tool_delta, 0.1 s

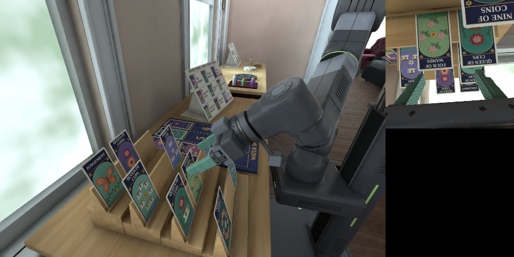R 14 272 357, -71 68 21, -27 1 -96, 87. Base. Camera 467, 0 48 88, 100 0 0

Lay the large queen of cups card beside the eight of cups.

R506545505499484500500 B500500500
